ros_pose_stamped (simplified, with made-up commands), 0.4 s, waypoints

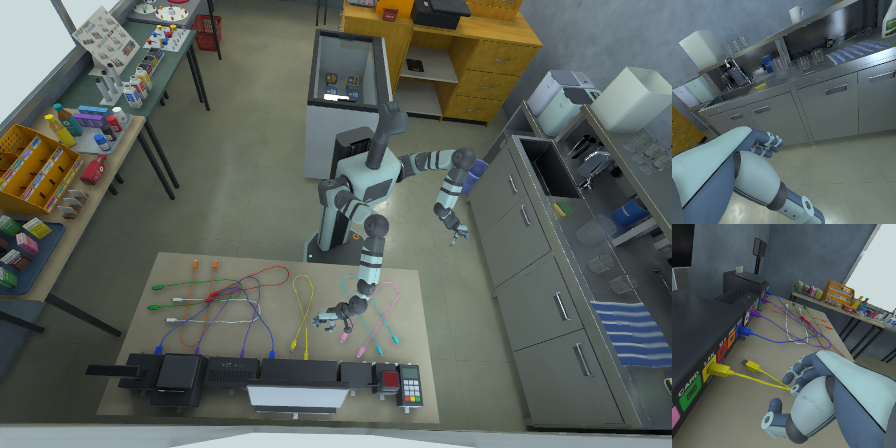R 520 -471 106, 31 -34 -89, -77 -63 -3, 13, tips 14 22 90, 15 57 91, 5 37 62, -8 34 56. L 462 314 135, 42 0 -91, 0 -100 0, 81, tips 13 10 103, 18 -89 104, 3 -89 105, -11 -90 102. Base. Camera 755 -703 1336, -43 35 -83, 48 87 12
right_pose: {position: {x: 0.5198, y: -0.4709, z: 0.1064}, orientation: {x: 0.877, y: -0.419, z: 0.220, w: 0.090}}
right_gripper: {position: 0.0127}
right_thumb: {thumb_x: 0.0142, thumb_y: 0.0218, thumb_z: 0.0903}
right_index: {index_x: 0.0146, index_y: 0.0574, index_z: 0.0913}
right_middle: {middle_x: 0.0051, middle_y: 0.0368, middle_z: 0.0620}
right_ring: {ring_x: -0.0082, ring_y: 0.0340, ring_z: 0.0558}
left_pose: {position: {x: 0.4615, y: 0.3142, z: 0.1345}, orientation: {x: 0.976, y: 0.000, z: 0.216, w: 0.002}}
left_gripper: {position: 0.0806}
left_thumb: {thumb_x: 0.0126, thumb_y: 0.0103, thumb_z: 0.1033}
left_index: {index_x: 0.0178, index_y: -0.0890, index_z: 0.1043}
left_middle: {middle_x: 0.0034, middle_y: -0.0895, middle_z: 0.1053}
left_ring: {ring_x: -0.0106, ring_y: -0.0901, ring_z: 0.1021}
base: {forward: 0.0000, left: 0.0000, turn_left: 0.000}

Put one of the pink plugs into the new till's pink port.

right_pose: {position: {x: 0.5490, y: -0.3872, z: 0.1001}, orientation: {x: 0.848, y: -0.472, z: 0.211, w: 0.116}}
right_gripper: {position: 0.0130}
right_thumb: {thumb_x: 0.0141, thumb_y: 0.0214, thumb_z: 0.0904}
right_index: {index_x: 0.0146, index_y: 0.0576, index_z: 0.0914}
right_middle: {middle_x: 0.0051, middle_y: 0.0366, middle_z: 0.0617}
right_ring: {ring_x: -0.0082, ring_y: 0.0340, ring_z: 0.0560}
left_pose: {position: {x: 0.4616, y: 0.3147, z: 0.1341}, orientation: {x: 0.976, y: 0.000, z: 0.216, w: 0.002}}
base: {forward: 0.0001, left: 0.0000, turn_left: 0.000}
